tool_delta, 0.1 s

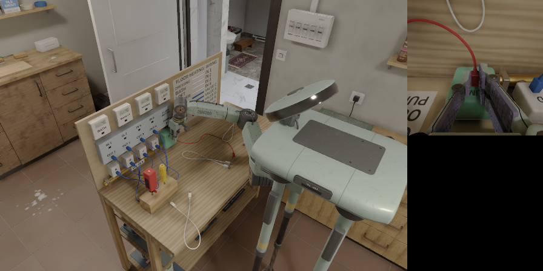R -156 1021 1291, -19 97 15, -63 0 -78, 13. Base. Camera 1919, 1 62 79, 100 -1 0

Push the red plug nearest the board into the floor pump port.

R499501500500500499514 B500500500
